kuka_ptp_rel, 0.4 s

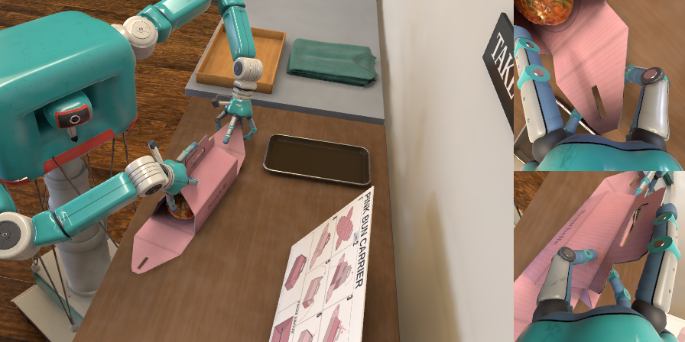R joints 61 17 -49 91 88 -67 53, 394 116 123, -21 74 -64, 96 28 1, 12, tips 0 -14 121, 88 0 115, 0 12 120, -87 0 116. L joints 58 108 -84 127 -70 42 -138, 311 400 56, 10 -36 -93, -91 -40 5, 47, tips 0 31 111, 95 0 110, 0 -30 111, -95 0 110. Torso joints 402. Base. Camera 1077 -527 975, -44 61 -66, 77 63 8

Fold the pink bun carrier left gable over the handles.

R: GRIP(0.0)
L: PTP_REL {A1 0.38, A2 2.59, A3 0.44, A4 -0.47, A5 18.32, A6 -2.45, A7 -2.84}
L: GRIP(47.7)
